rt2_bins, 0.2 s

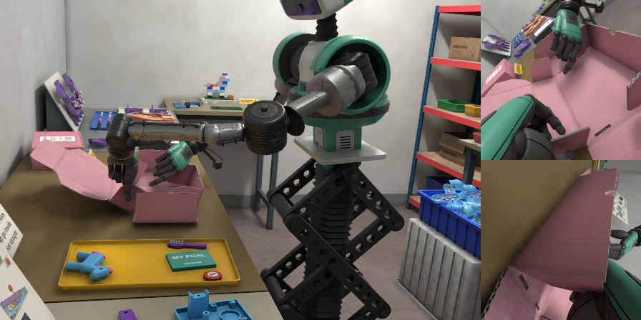R 509 -85 35, 81 -14 -57, 14 99 -5, 48, tips 15 4 124, 15 91 126, 6 43 74, -10 40 66, -21 39 60. L 580 142 61, 0 -6 -100, 4 100 -6, 13, tips 15 -27 124, 15 -67 126, 6 -44 74, -10 -40 66, -21 -39 60. Base. Camera 546 1434 495, -18 -95 -25, -98 17 6

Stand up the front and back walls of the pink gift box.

0 128 128 128 128 128 128 128 128 128 128 128 128 128 128 128 128 128 128 128 128 128 128 128 128 128 128 128 128 240 129 122 129 131 133 128 128 129 122 128 129 124 128 129 125 128 128 128
